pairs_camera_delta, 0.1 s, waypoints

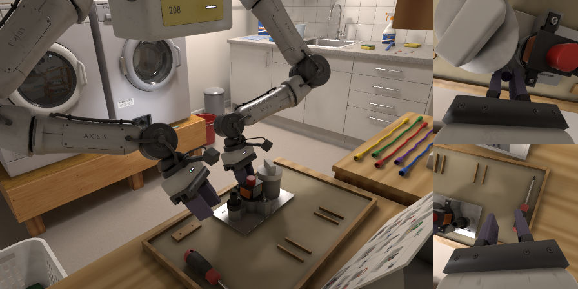R -19 132 668, 59 79 14, -35 41 -84, 34. L 89 106 939, 32 93 18, -66 35 -67, 18. Base. Camera 570, -4 -90 -43

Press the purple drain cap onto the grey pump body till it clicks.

R: position x=+0 y=+0 z=+0 rotation rx=+0.3 ry=+0.4 rz=+0.3 grip=+1 | L: position x=+0 y=-1 z=+0 grip=-18 | base forward=+0 left=+0 turn_left=+0.0
